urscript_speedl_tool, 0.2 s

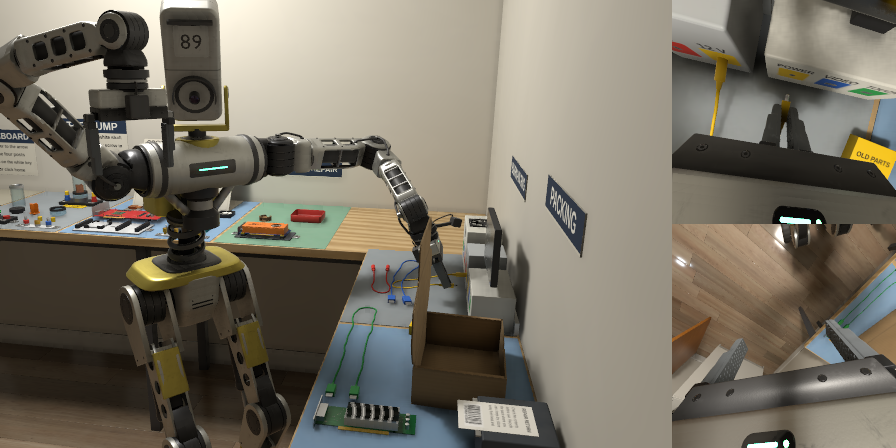R -334 168 967, 0 100 0, 77 0 64, 110. L 286 543 1405, 43 90 -8, -18 0 -98, 10. Base. Camera 596, 0 27 96, 100 -1 0

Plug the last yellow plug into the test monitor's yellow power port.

speedl(in_tool([0.000, 0.000, 0.000, 0.00, 0.00, 0.00]), a=5) # right
rq_move(0) # right
speedl(in_tool([0.056, 0.006, 0.028, 0.02, 0.00, -0.04]), a=5) # left
rq_move(255) # left
set_base([0.000, 0.000, 0.00])
